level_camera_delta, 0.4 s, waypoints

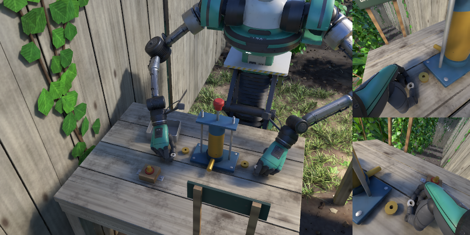R -38 837 807, 36 93 -8, -22 0 -98, 7, tips 18 32 106, 18 62 108, 7 44 66, -10 42 58, -22 41 53. L 270 837 735, -32 93 19, 49 -1 87, 6, tips 18 -32 106, 18 -62 107, 6 -44 66, -10 -42 59, -21 -40 53. Base. Camera 833, -2 62 78, 100 3 0

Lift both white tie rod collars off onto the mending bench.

R500501500500500500501t500499500i500501500m500500499r500500499l500500500 L500500500500500500502t500502500i500499500m500500500r500499499l500500499 B500500500
